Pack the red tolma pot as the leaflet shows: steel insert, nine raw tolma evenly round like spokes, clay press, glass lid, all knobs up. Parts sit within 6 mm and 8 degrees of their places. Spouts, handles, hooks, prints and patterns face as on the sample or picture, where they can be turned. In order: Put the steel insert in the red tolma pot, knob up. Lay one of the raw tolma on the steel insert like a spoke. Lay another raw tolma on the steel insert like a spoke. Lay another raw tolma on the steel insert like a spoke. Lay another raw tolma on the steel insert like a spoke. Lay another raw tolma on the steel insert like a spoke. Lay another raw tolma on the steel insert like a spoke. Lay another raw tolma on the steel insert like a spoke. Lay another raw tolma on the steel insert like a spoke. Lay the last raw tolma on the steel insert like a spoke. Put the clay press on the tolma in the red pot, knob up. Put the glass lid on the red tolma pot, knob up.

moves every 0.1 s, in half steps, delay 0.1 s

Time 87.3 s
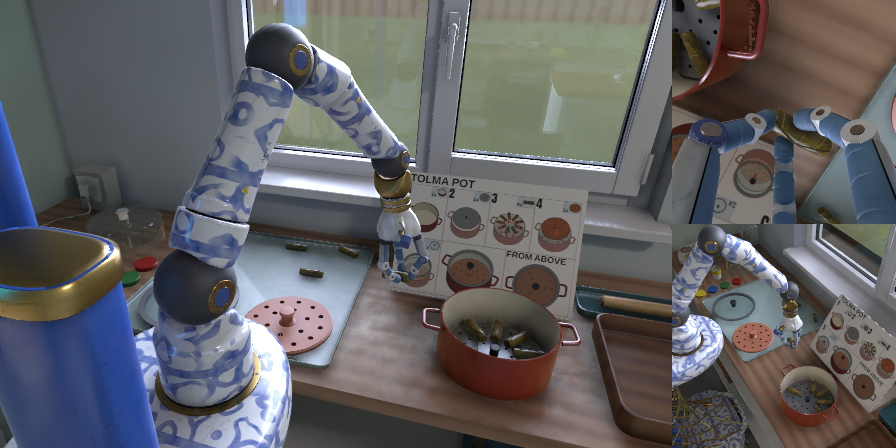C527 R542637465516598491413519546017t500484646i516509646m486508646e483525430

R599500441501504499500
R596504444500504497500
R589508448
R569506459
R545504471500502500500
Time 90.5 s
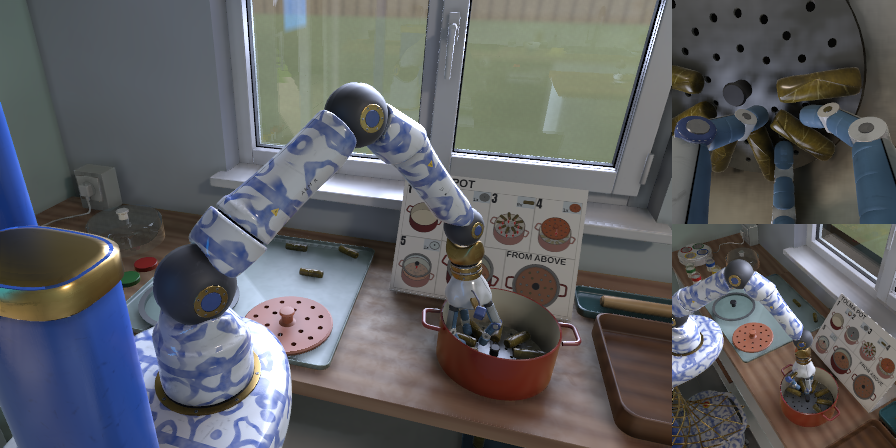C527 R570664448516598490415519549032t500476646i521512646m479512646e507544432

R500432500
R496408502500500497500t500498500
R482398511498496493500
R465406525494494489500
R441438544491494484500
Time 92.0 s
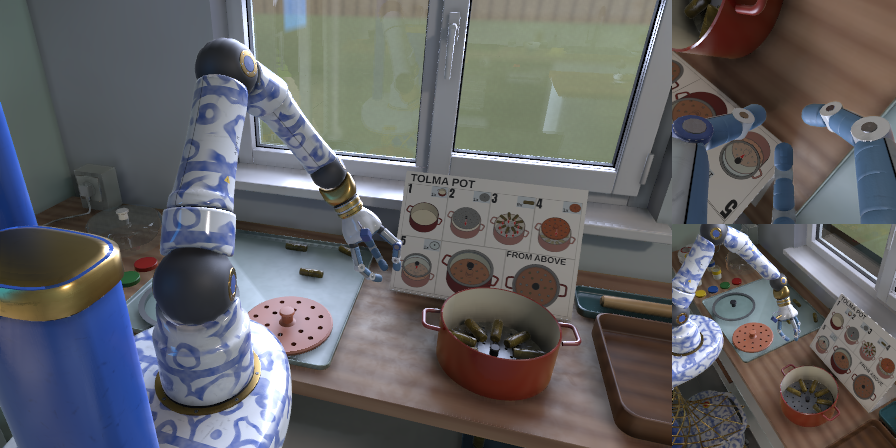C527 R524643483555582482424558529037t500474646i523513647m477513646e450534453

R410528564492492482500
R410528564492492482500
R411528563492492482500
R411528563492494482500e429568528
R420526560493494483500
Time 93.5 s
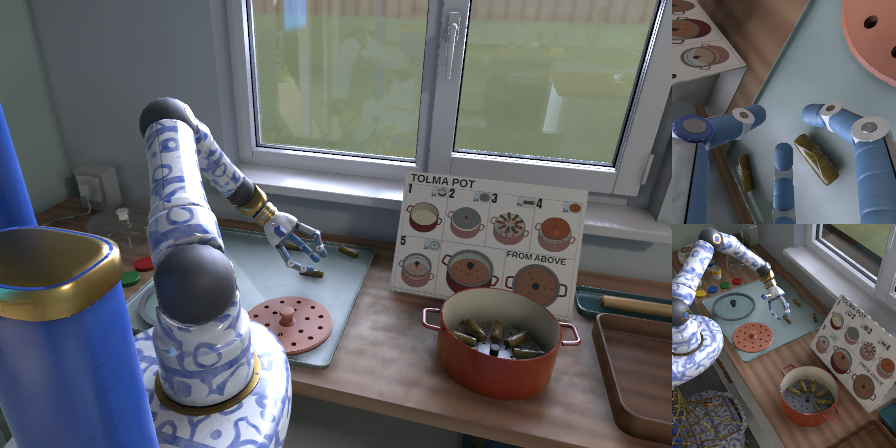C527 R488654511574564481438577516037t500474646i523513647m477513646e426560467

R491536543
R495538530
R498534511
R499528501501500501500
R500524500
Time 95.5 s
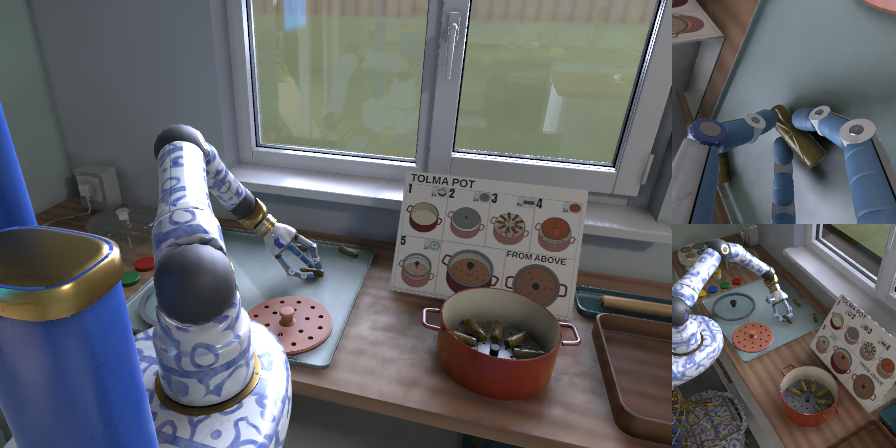C527 R487666519574564481438576516019t500484646i515508646m484509646e427571471

Rt500501500i499500500m501500500
Ri498499499m502500499
Rt500501500i498499499m502499499
Ri497499499m503499499
Rt500499500i499500500m501500500
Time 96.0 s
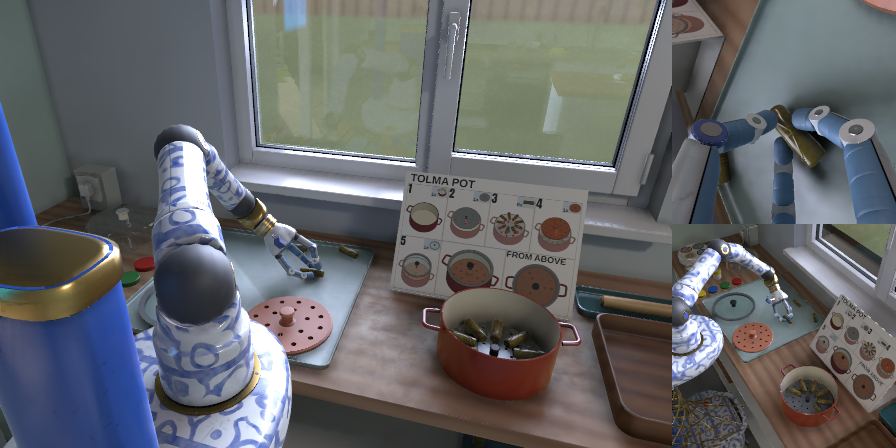C527 R487666519574564481438576516017t500485646i515508646m484508646e427571471

Rt500501499i498499499m502500499
Rt500501500
hold
Ri498500499
R500492500
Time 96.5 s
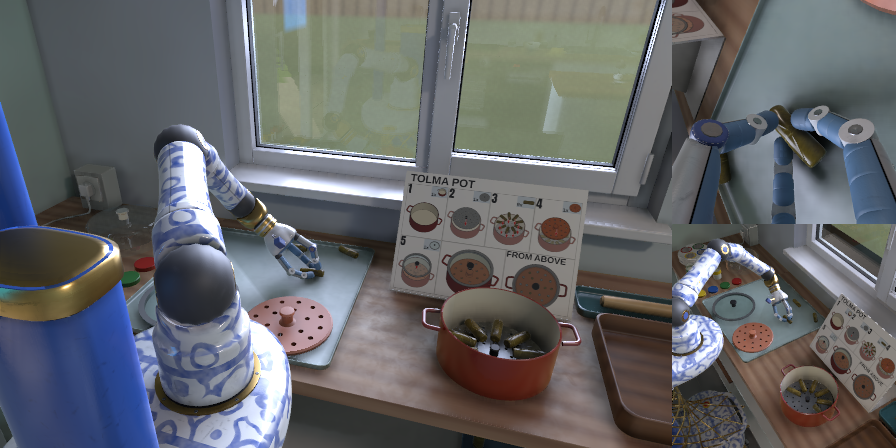C527 R487666519574564481438576516017t500486646i515507646m484509646e427571471

R500476500
R505452494500502500500
R515426486500506500500
R534422468500512500500
R555440447499522499500
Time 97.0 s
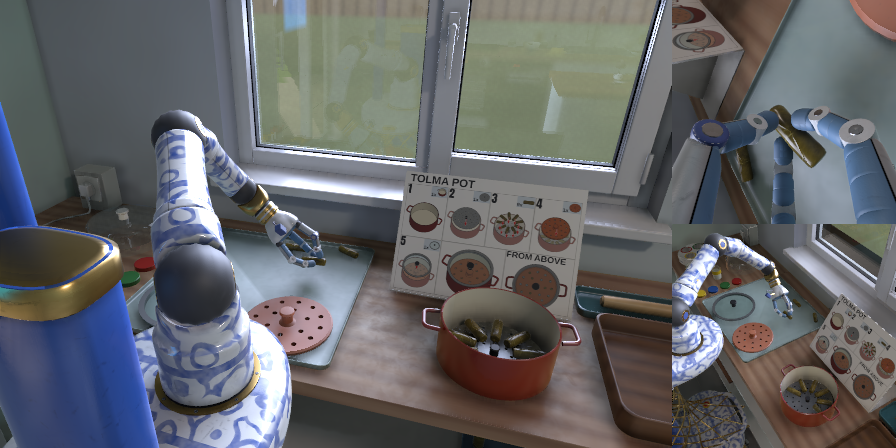C527 R490652515573565478438576519017t500486646i515507646m484509646e429560468

R570462434499530499500
R577474429500534500500e538478499
R578478428500536500500
R577478426499536499500
R580480426497534500500
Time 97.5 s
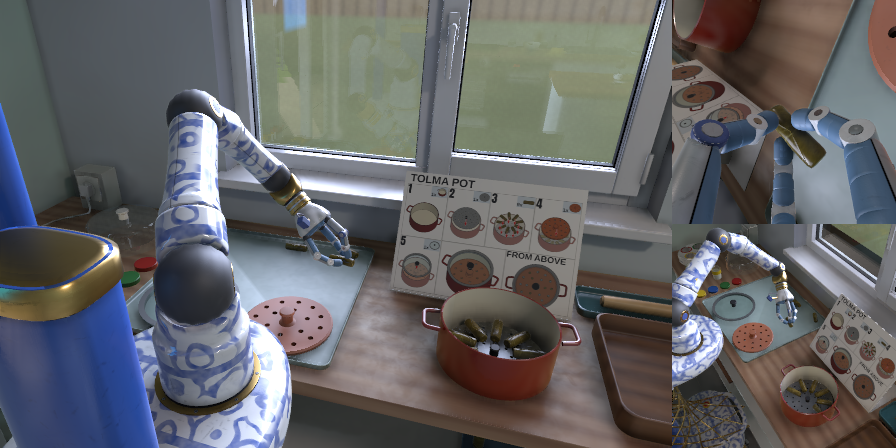C527 R509645496563564457447577537017t500486646i515508646m484509646e440553467

R580478426500534500500
R578478425500534500500
R578480425500534500500
R580482426500534500500
R580484426500534500500
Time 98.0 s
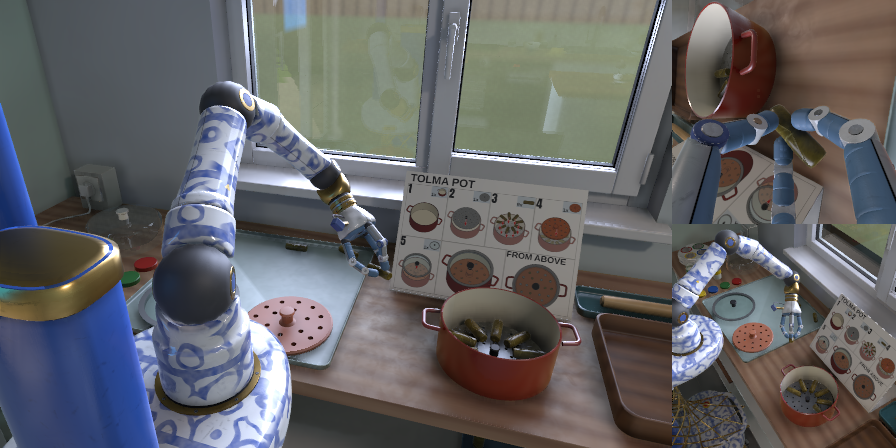C527 R530639475547565440461576551017t500486646i515507646m484509646e456550466

R580488426499534499500e565512499
R581490425499534499500e568518499
R581494425500534500500e576518493
R582496423500534500500e580520489
R582498423500532500500e581528487
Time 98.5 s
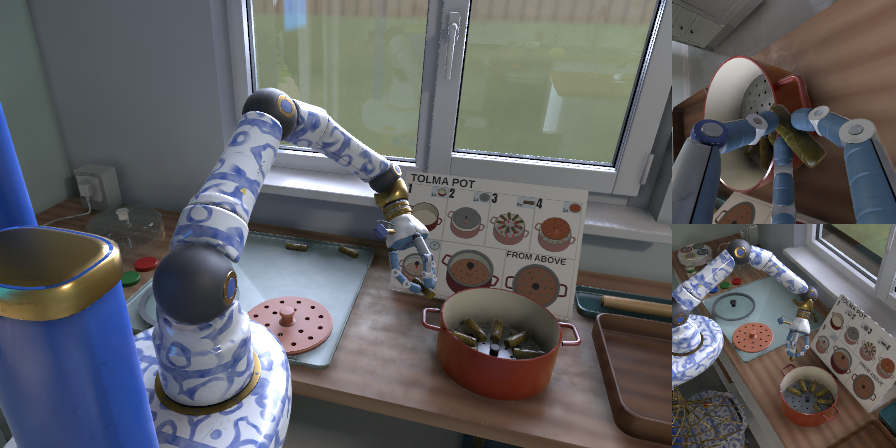C527 R551637454525564428479577561017t500486646i515507646m484509646e475554464

R579500423500532500500
R581504422500534500500
R581506422500532500500
R579506423500530500500
R577506426501526499500
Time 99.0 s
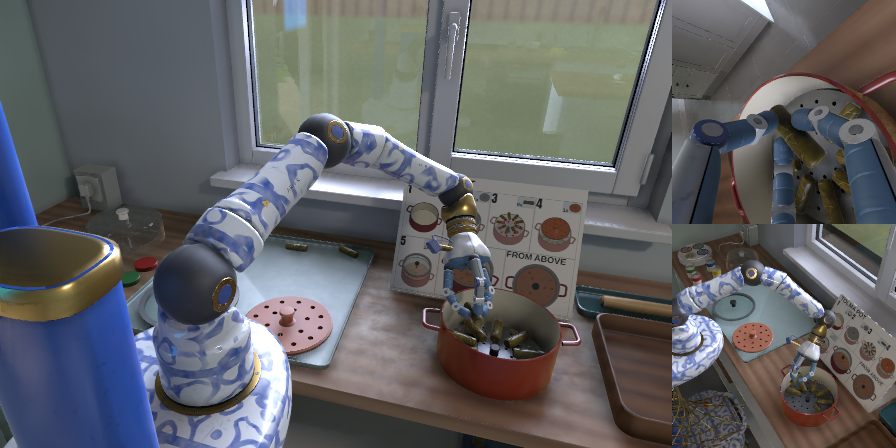C527 R571638434502564423497577564017t500486646i515508646m484509646e500565456

R563506439501520499500
R544504457
R524502476499502499500
R509500490
hold
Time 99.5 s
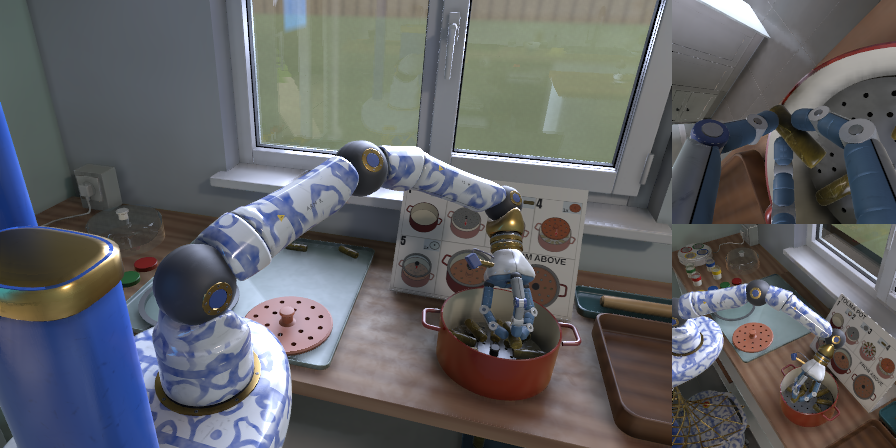C527 R581639423495564423504577564017t500486646i515508646m484509646e511572449

hold
hold
R500516503
R500536503
R502564504
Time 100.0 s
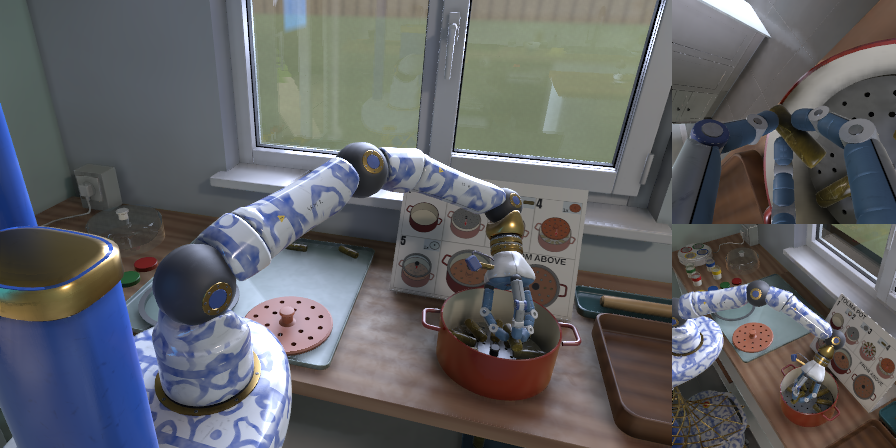C527 R581643424496564423504577564017t500486646i515508646m484509646e511574449

R500584503
R499580501
R499560501501500501500
R500542500
R501530499
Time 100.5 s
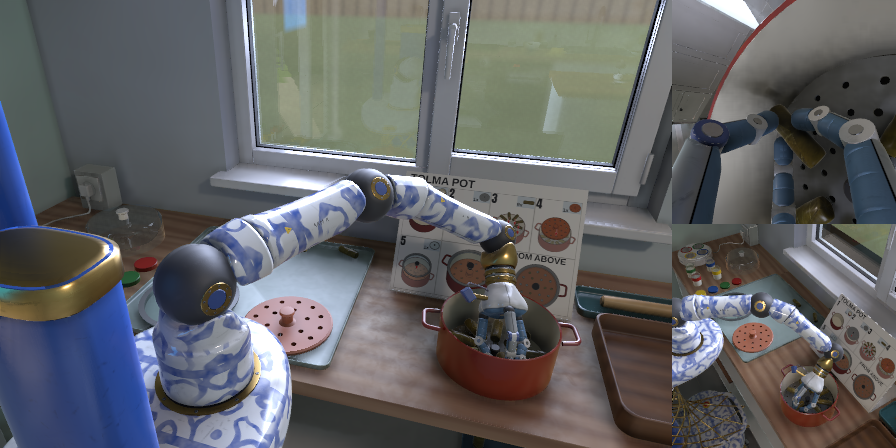C527 R581660424495564423504577564017t500486646i515508646m484509646e514586449

R500514500t500498500i500501500m501500500
Rt500494501i503503501m497502501
Rt500491501i506504501m495503501
R500500500m495503500
Rm497502500
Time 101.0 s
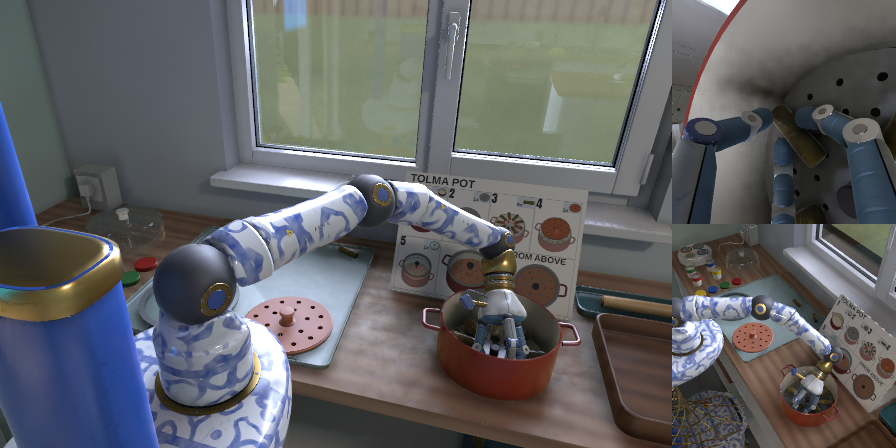C527 R581662424495564423504577564027t500479647i518510647m481510647e514587449

Rt500498500m499501500
hold
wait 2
R500482500
R500460500t500498500i502501500m498501500
R500430500
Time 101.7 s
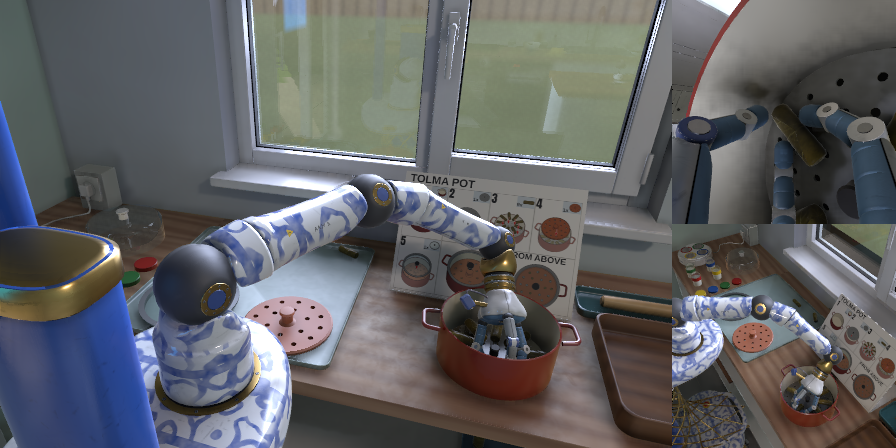C527 R581660424495564423503577564032t500476647i521512647m479512647e514584449

R497406503
R484398518506500500500i501501500e469426510
R465408536511500502500
R442440558516498503500
R429472573517498505500
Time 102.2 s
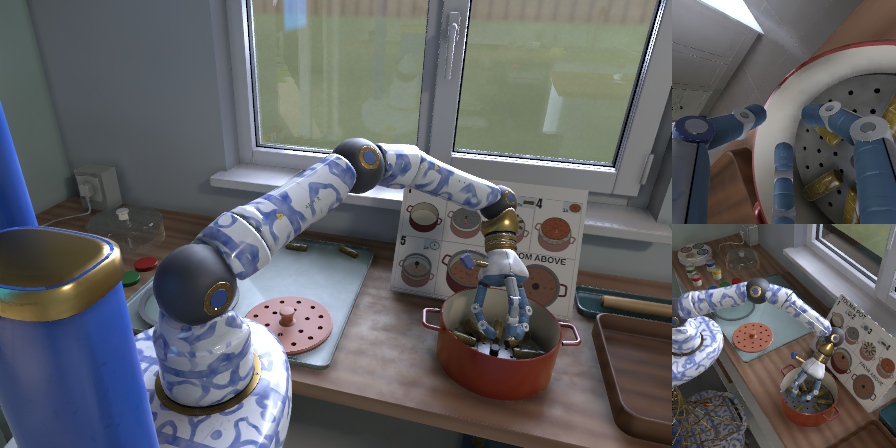C527 R576637430495569428503573569036t500474647i523513647m477513647e505565452

R422490581519498506500
R421496582519498506500
R421500582519498506500
R421502582519498506500
R422502581520500505500
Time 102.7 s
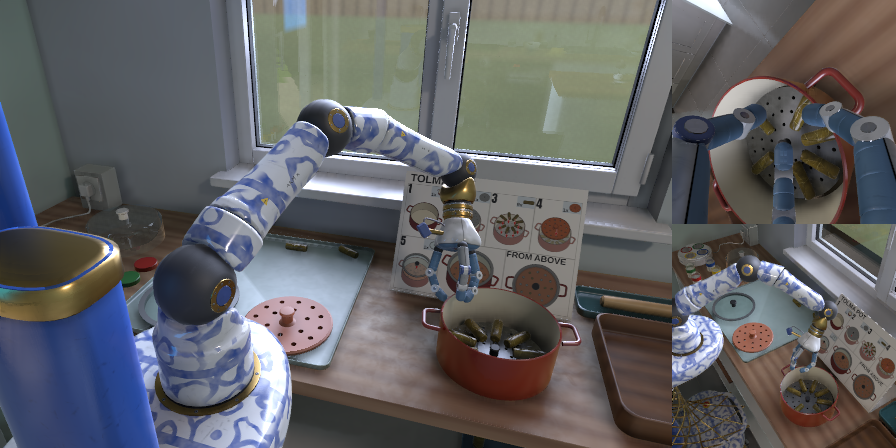C527 R556636451495580440498560580036t500474647i523513647m477513647e491553455

R422504581520500505500e455476511
R422508581519498506500
R421510582519498506500
R422512581520498505500
R424512579520498505500
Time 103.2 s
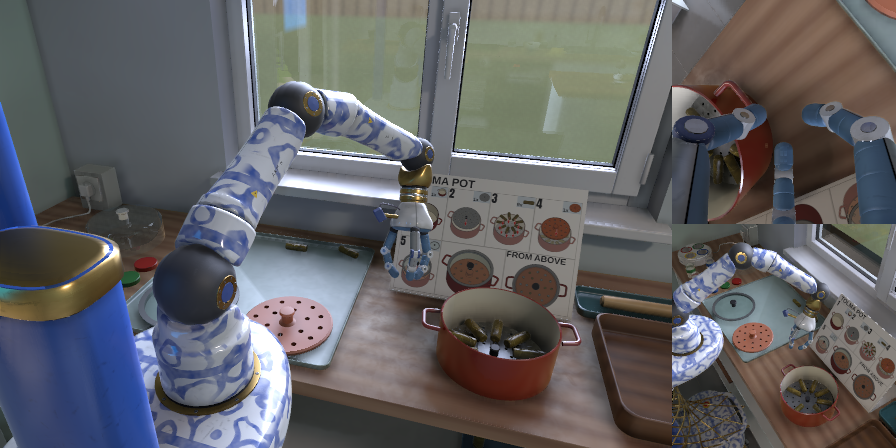C527 R535638474492589455494545589036t500474647i523513647m477513647e480547458

R422514578520498505500
R422516581522498506500
R424516579522498506500
R424516579520498505500
R422518578520498505500
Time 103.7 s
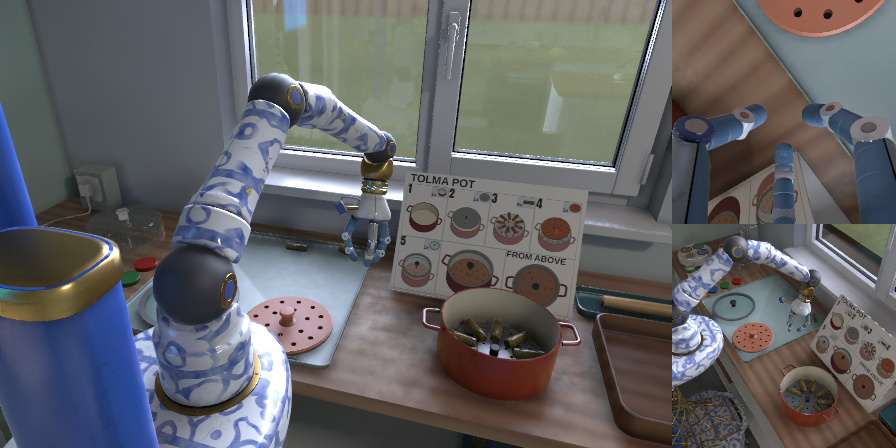C527 R515643495490595471491528596036t500474647i523513647m477513647e473546459

R422518578520498505500
R424518579520498505500e471510514
R424518579520498505500e471512517
R424518579520498505500e475512515
R424516579522498506500e477514514
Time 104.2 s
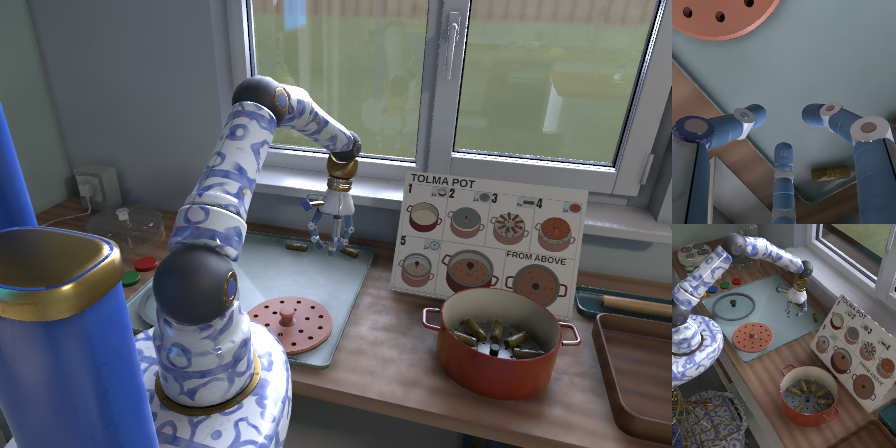C527 R496648515487598486488512598036t500474647i523513647m477513647e467548462

R424518579522498506500
R424518579520498505500
R425518578517498505500
R432516573516498503500
R446512557
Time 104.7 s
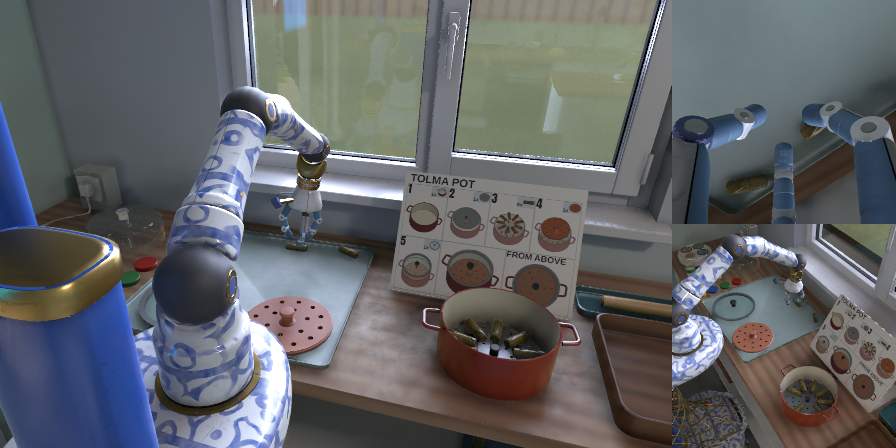C527 R474653538483598503486494599036t500474647i523513647m477513647e459556468

R465508536
R484504518
hold
hold
hold
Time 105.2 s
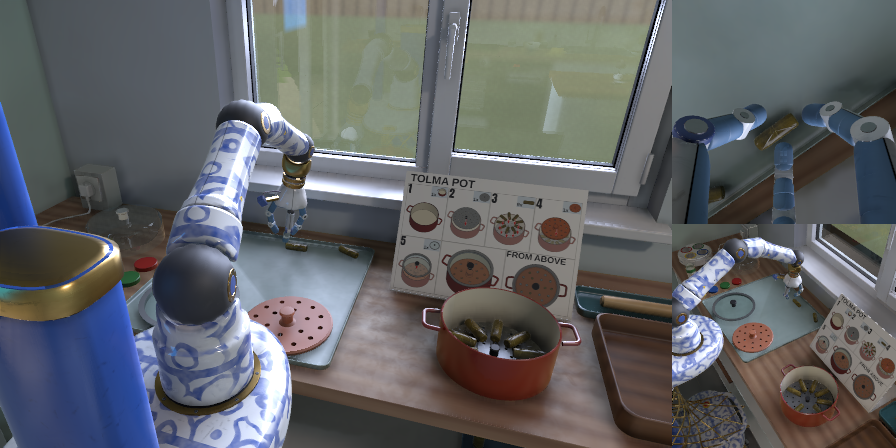C527 R467655546482598506485491599036t500474647i523513647m477513647e458559470

hold
R503508508501498501500
R507518517501494501500
R510532522500488500500
R511538526500486500500
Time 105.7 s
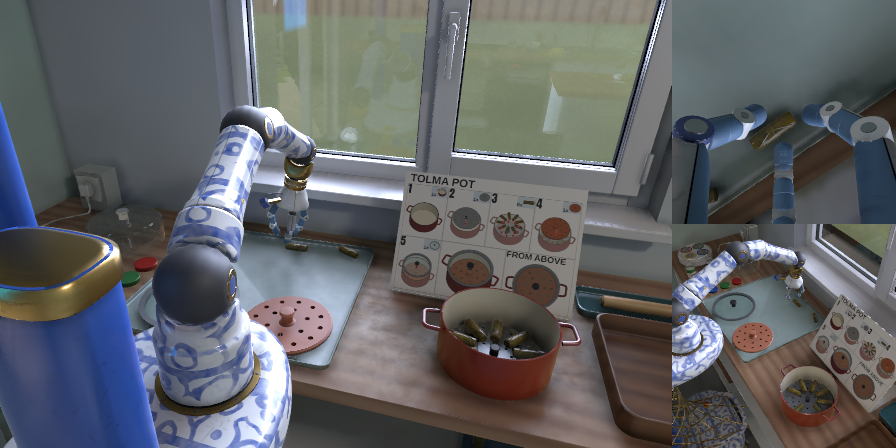C527 R468658548482598506481491598036t500474647i523513647m477513647e460565472

R510538522
R506532514
R503526508
R503522505
hold
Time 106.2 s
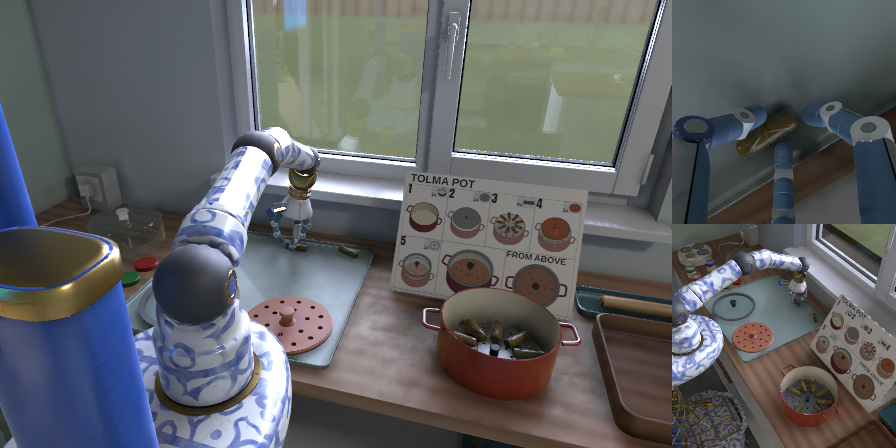C527 R470667552481598505477491597036t500474647i523513647m477513647e462577475

R501502501501498499500
hold
R500500500500500500500t500504500i497498500m503499500
Rt500506500i495497500m507496500
Rm509495500
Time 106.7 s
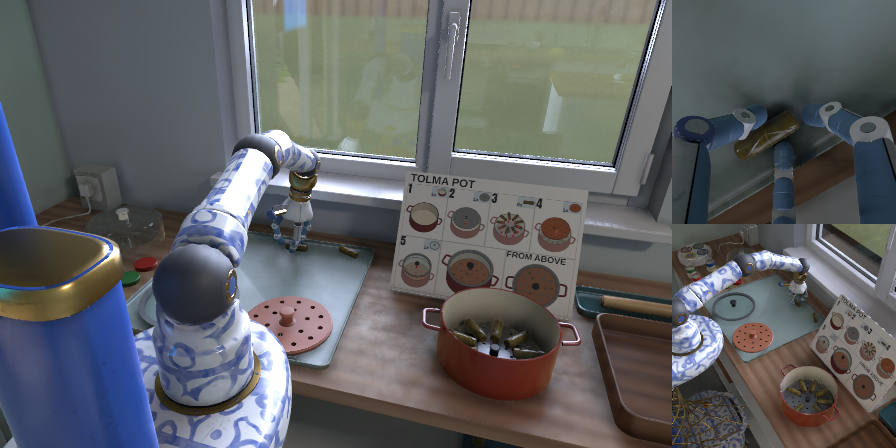C527 R470667552482598505477491597034t500476647i522513647m478512647e462577475

Rt500506500i495497500m505497500
Rt500505500i495497500m504498500
Rt500503498i496498498m503498498
Rt500503498i496498498m504497498
Rt500503498m505497498
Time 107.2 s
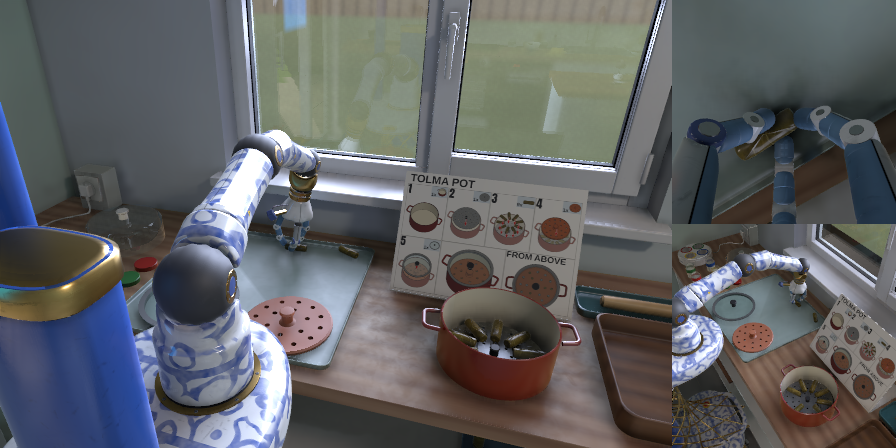C527 R470667552482598505477491597019t500482646i515509646m485509646e462577475

Ri497498499
hold
Rt500503500m503498499
R499496499
R497484495
